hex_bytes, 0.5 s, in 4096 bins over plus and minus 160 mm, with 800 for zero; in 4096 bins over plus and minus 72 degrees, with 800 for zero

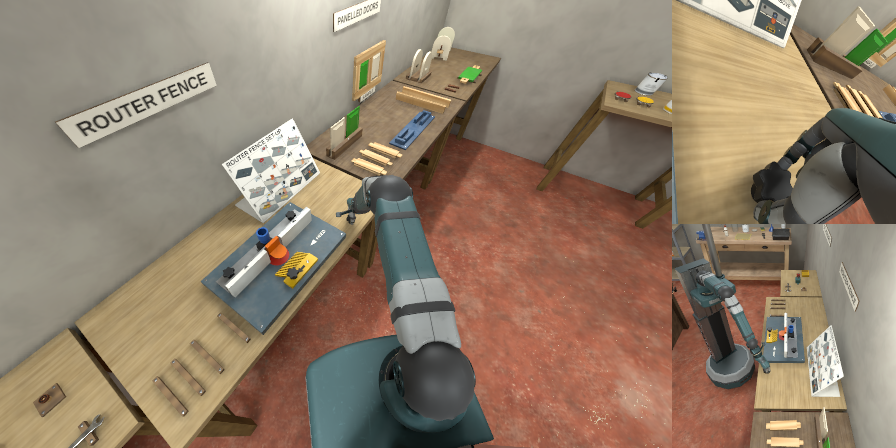R 68 892 753, -1 100 -1, -8 1 100, 23, tips 15 19 124, 15 71 125, 6 43 73. Base. Camera 925, 0 78 62, 100 0 0

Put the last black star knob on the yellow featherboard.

801800796800800800ECF80B83B7F38017E67FB8018017C8800800800
